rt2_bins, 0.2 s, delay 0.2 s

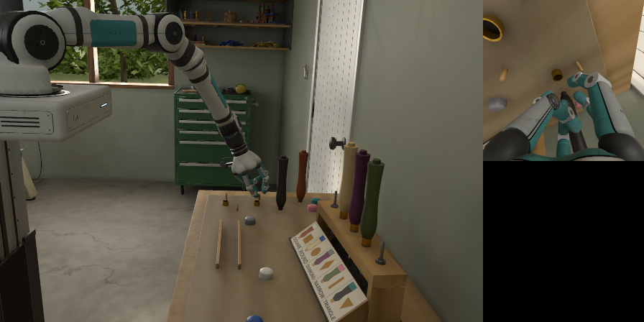R 574 499 917, 42 1 -91, 91 1 42, 38, tips 0 28 101, 23 -8 146, 16 22 147, -16 22 146, -24 -8 147. Base. Camera 494 -889 1418, 1 96 -27, 100 -1 3

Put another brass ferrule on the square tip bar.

0 128 128 126 127 127 128 194 128 128 129 128 128 128 128 128 128 128 128 128 128 128 128 128 128 128
